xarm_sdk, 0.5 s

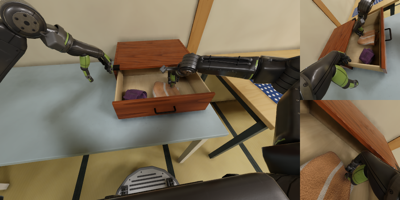R 570 -201 47, 5 0 -100, 100 4 5, 3, tips 14 29 124, 21 47 124, 4 49 125, -12 47 122, -27 48 110. L 480 136 208, 0 0 -100, -61 79 0, 66, tips 15 -6 125, 21 -87 126, 4 -87 125, -13 -87 122, -28 -90 109. Base. Head -8 49. Camera 96 -10 465, 65 -9 -75, -14 -99 0
right.set_servo_cartesian([569.9, -200.9, 47.4, 177.3, -0.1, 92.0])
right.set_gripper_position(28)
right.move_thumb(13.9, 29.5, 123.8)
right.move_index(20.6, 46.5, 124.3)
right.move_middle(4.0, 48.6, 124.8)
right.move_ring(-12.5, 47.0, 122.1)
right.move_little(-27.1, 48.5, 109.6)
left.set_servo_cartesian([480.3, 136.1, 208.4, -179.9, 0.2, -142.4])
left.set_gripper_position(585)
left.move_thumb(14.6, -6.1, 124.5)
left.move_index(21.2, -87.1, 125.5)
left.move_middle(3.9, -87.1, 125.0)
left.move_ring(-12.7, -87.5, 121.9)
left.move_little(-27.6, -90.2, 108.9)
base.move(0.0, 0.0, 0.0)
head.move(-8.0, 49.1)

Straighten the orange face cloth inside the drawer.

right.set_servo_cartesian([563.9, -199.1, 57.5, 176.0, 3.3, 89.5])
right.set_gripper_position(0)
right.move_thumb(20.3, 72.0, 103.3)
right.move_index(18.6, 25.9, 113.0)
right.move_middle(4.9, 35.6, 118.7)
right.move_ring(-12.4, 47.4, 122.0)
right.move_little(-27.1, 49.3, 109.6)
left.set_servo_cartesian([482.4, 135.6, 207.4, -180.0, 0.2, -142.4])
left.set_gripper_position(587)
left.move_thumb(14.7, -5.8, 124.5)
left.move_index(21.2, -87.3, 125.5)
left.move_middle(4.0, -86.8, 125.4)
left.move_ring(-12.6, -87.7, 121.9)
left.move_little(-27.4, -90.3, 109.1)
base.move(0.0, -0.2, 0.0)
